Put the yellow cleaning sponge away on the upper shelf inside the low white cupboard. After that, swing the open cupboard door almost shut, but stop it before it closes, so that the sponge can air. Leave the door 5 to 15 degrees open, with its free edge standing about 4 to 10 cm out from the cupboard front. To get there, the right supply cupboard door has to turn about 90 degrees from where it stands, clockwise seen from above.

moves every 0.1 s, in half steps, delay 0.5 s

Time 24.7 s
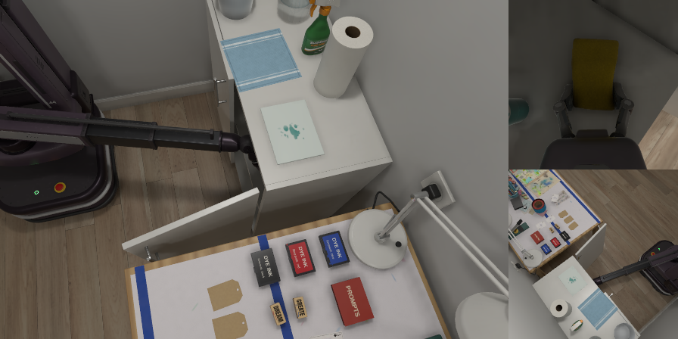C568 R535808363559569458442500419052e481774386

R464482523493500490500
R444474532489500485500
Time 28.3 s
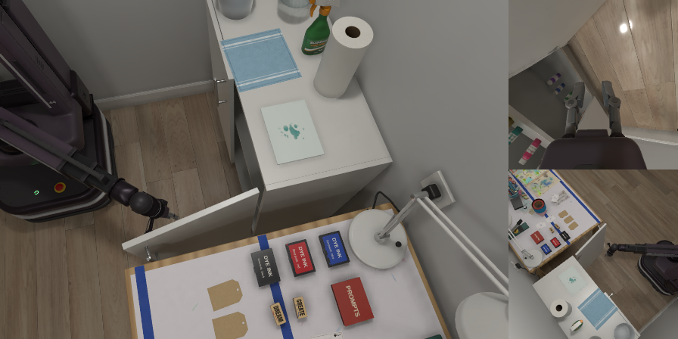C568 R432819324537593498409536522024e392774338

R455486463531520495497
R455482463531520495500
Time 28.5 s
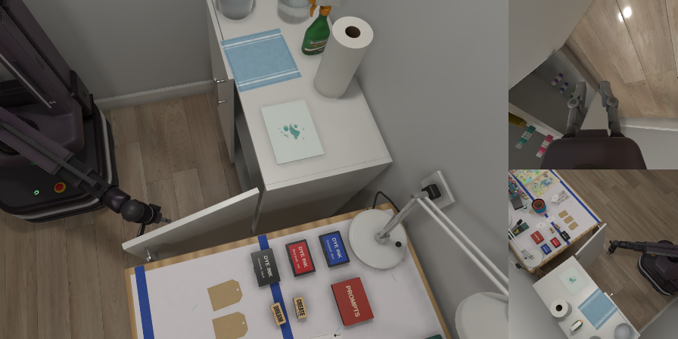C568 R425819321538592506412534533020e386774332

R458480460532520492494
R462478449532516492500
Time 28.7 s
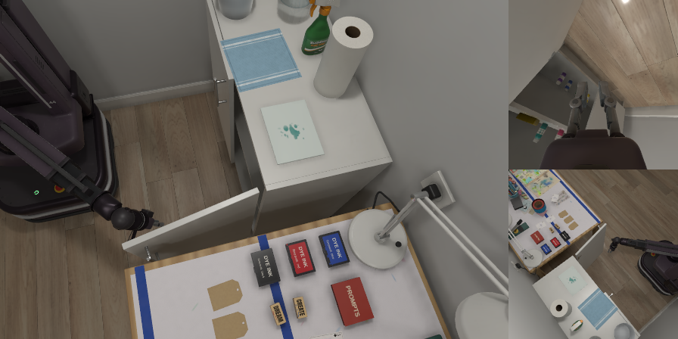C568 R421818318539591511415531542015e381774326

R470478439530512493500
R488482426523506496500
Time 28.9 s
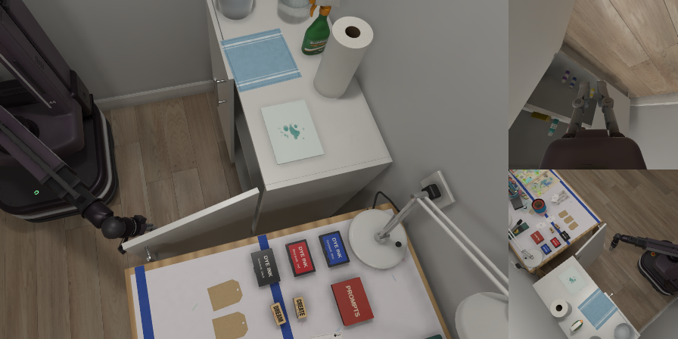C568 R414817313542588521420526554010e375774320

R506488421515496500500
R517492417512490503500
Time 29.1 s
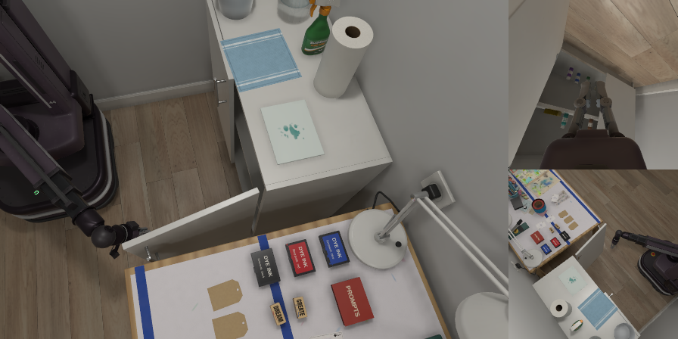C568 R409815309546584527425520563006e369774314

R526494418510488502500
R537494422508488503500
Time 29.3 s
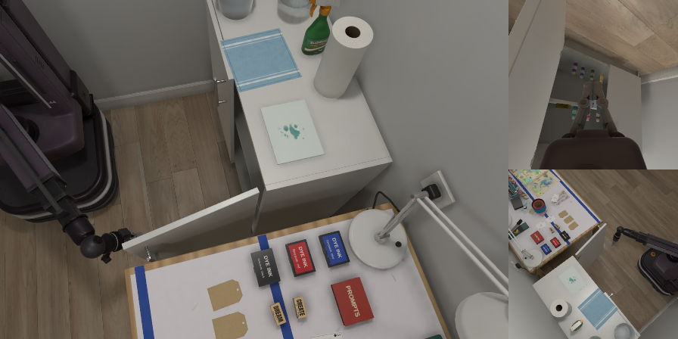C568 R405813304551579534430515570000e364774306

R547494430507488501500
R554496449504492500500
